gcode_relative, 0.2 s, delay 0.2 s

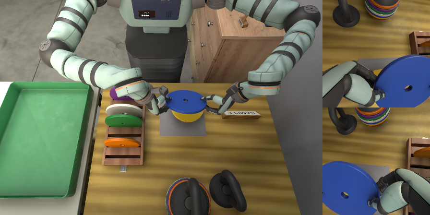R 499 48 177, -53 69 -50, 55 -17 -81, 3, tips 12 32 103, 19 48 105, 5 48 106. L 498 168 176, -49 -73 -48, -55 -17 82, 3, tips 11 -32 104, 19 -47 106, 5 -48 106. Base. Camera 773 9 715, -42 2 -91, 0 100 2

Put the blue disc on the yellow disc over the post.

T1 G91 G1 X-10.9 Y9.0 Z-16.1 A-0.7 B7.0 C-0.3 S0.0
T1 M100 (middle) -0.2 -1.1 -1.2
T2 G91 G1 X-10.8 Y8.3 Z-16.7 A0.4 B7.2 C0.1 S0.0
